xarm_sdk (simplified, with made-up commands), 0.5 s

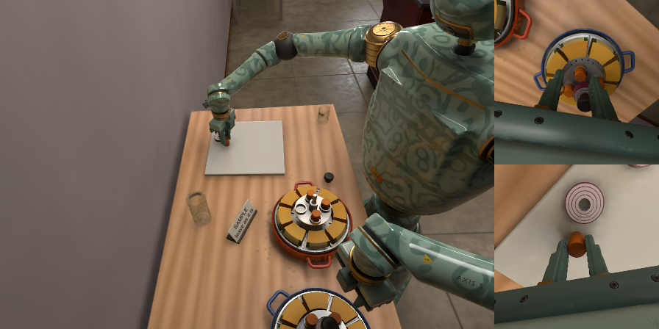R 525 -424 45, 0 0 -100, -74 -68 0, 24. L 420 301 227, 0 0 -100, -3 100 0, 36. Base. Camera 648 454 867, -15 -65 -75, -95 30 -7
right.set_servo_cartesian([525.1, -423.6, 44.9, -180.0, 0.0, -47.3])
right.set_gripper_position(188)
left.set_servo_cartesian([420.5, 301.1, 226.6, -179.8, -0.1, -178.4])
left.set_gripper_position(275)
base.move(0.0, 0.0, 0.0)

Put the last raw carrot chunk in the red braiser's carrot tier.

right.set_servo_cartesian([523.1, -415.2, 73.1, -180.0, 0.1, -47.3])
right.set_gripper_position(165)
left.set_servo_cartesian([420.6, 301.3, 226.5, -179.7, -0.1, -178.4])
base.move(0.1, -0.1, 0.0)
